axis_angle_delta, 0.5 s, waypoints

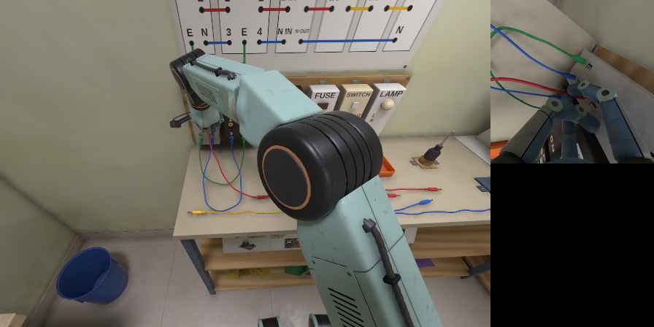R 626 295 138, 40 0 -91, 91 0 40, 15, tips 0 28 100, 9 -4 140, -8 -5 139. Base. Camera 74 205 535, 70 -4 -71, -6 -100 0

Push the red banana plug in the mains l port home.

position: 1.9 0.1 -0.2; rotation: 0.12 -0.99 -0.08 0.2; gripper: 0.4; thumb: 0.0 -0.1 -0.1; index: -1.6 0.2 -0.7; middle: 1.5 0.2 -0.7
base: 0.0 0.0 0.0
